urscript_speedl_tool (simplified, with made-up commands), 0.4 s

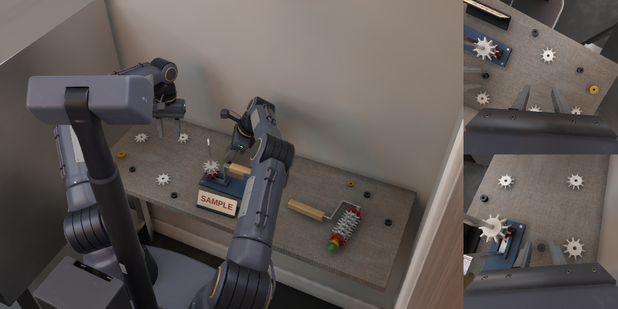R -64 1143 1190, -50 87 7, 13 0 99, 36. L -251 1065 1212, -2 98 -19, -99 0 11, 44. Base. Camera 1192, -3 69 72, 100 4 0

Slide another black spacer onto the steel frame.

right: speedl(in_tool([-0.036, -0.002, 0.060, 0.00, 0.00, 0.00]), a=5)
right: rq_move(172)
left: speedl(in_tool([0.000, 0.000, 0.000, 0.00, 0.00, 0.00]), a=5)
left: rq_move(153)
set_base([0.000, 0.000, 0.000])
